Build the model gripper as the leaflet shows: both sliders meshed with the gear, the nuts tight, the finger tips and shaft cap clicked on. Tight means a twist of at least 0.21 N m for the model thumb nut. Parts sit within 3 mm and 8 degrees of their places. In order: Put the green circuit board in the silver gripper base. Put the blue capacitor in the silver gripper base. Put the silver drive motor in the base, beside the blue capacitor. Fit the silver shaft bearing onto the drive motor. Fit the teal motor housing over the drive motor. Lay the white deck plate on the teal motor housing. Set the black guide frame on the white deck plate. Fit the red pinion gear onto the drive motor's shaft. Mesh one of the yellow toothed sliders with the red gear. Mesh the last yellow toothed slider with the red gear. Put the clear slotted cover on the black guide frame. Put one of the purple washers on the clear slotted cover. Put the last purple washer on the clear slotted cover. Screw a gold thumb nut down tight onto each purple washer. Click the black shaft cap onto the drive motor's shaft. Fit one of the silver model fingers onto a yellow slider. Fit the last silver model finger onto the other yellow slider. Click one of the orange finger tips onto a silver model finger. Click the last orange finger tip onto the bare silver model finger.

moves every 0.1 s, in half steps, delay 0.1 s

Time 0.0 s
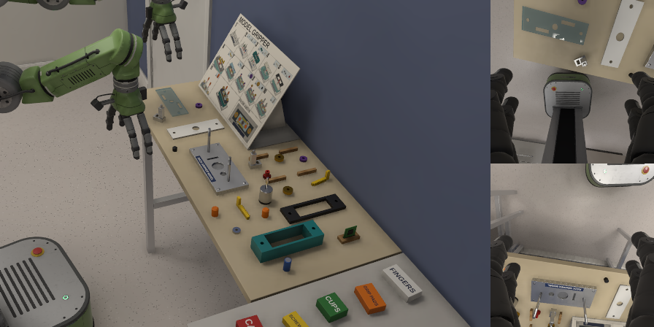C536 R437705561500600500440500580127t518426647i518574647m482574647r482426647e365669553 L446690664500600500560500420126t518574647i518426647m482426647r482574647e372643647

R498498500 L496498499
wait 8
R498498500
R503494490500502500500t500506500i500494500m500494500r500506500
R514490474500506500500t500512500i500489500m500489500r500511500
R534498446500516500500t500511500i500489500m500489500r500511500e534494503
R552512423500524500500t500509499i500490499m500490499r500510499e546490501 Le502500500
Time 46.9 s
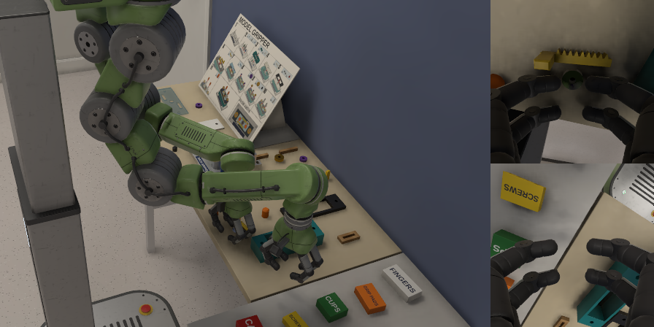C536 R539731478500600500417500556028t518479631i518522631m482522631r482478631e463677488 L507751525500600500565500424021t519519630i518481631m482481630r482519631e441680565

Lt500500501i500505500m500505500r500495500
Lt500502500i500500499m500505500r500495500
Li500500499m500505500r500496500
Lt500498499i500503499m500501499r500498499
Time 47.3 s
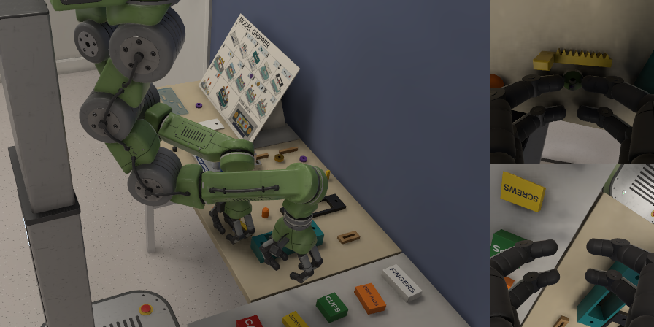C536 R539731478500600500417500556028t518479631i518522631m482522631r482478631e463677488 L507752525500600500565500424016t519517631i518484631m482487630r482513631e441680565

Lt500496498i500506497m500502497r500497497
Li500506498m500502498
Lt500496499i500507498m500503499r500497499
L497498501t500495498i500508497r500497499
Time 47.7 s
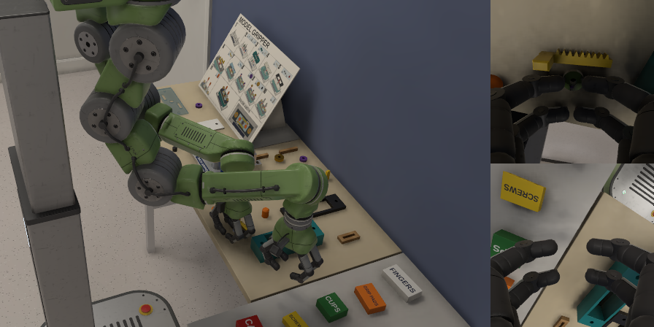C536 R539731478500600500417500556028t518479631i518522631m482522631r482478631e463677488 L507752525500600500565500424015t519516630i518485630m482490628r482509628e441680565

L497484501i500509497m500503499r500497499
L496464505t500494498i500509496m500503499r500497499
L486436520t500492497i500511495m500504499r500496499
L474418541
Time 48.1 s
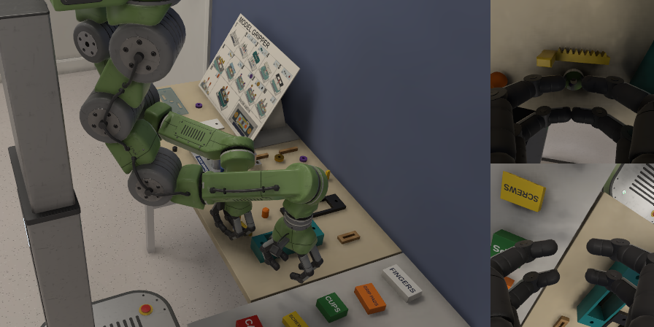C536 R539731478500600500417500556028t518479631i518522631m482522631r482478631e463677488 L507748525500600500565500424014t519516631i518486631m482493628r482506628e440679565

L457426568
L443444593
L440464609
L445476616
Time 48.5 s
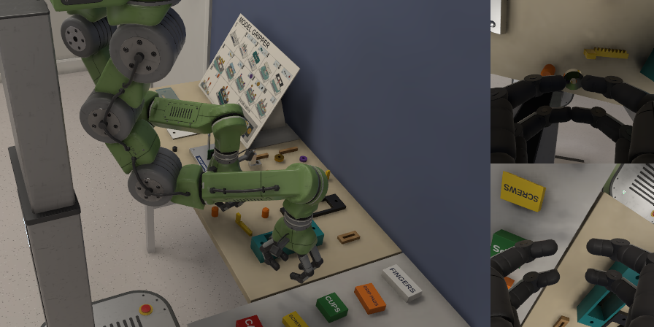C536 R539731478500600500417500556028t518479631i518522631m482522631r482478631e463677488 L499734538501600499565498424014t519516632i518486631m482493628r482506628e429680573

L459482620
L472482624504500502500
L489482625
L501482624
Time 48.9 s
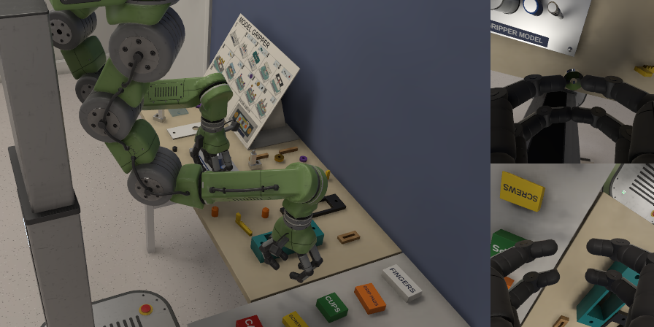C536 R539731478500600500417500556028t518479631i518522631m482522631r482478631e463677488 L490729563501600499565498424014t519516632i518486631m482493628r482506628e415678579

L506486609
L506488589
L506490562
L502494538
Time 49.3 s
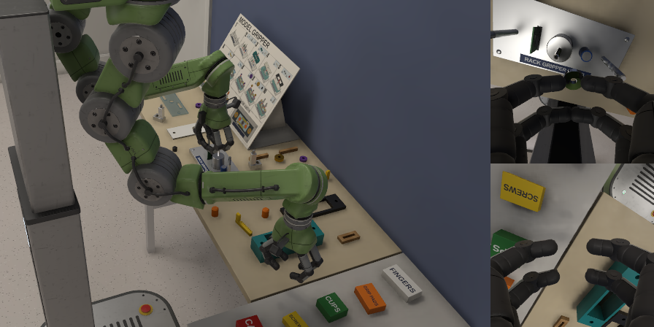C536 R539731478500600500417500556028t518479631i518522631m482522631r482478631e463677488 L491726585500600499565499424014t519516632i518486631m482493628r482506628e416677577

L500498520
hold
hold
hold
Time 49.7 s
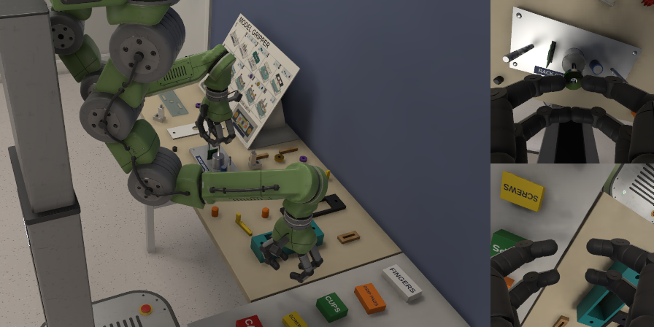C536 R539731478500600500417500556028t518479631i518522631m482522631r482478631e463677488 L492725591500600500565500424014t519516632i518486631m482493628r482506628e417676577

hold
L498498499
hold
L498500499
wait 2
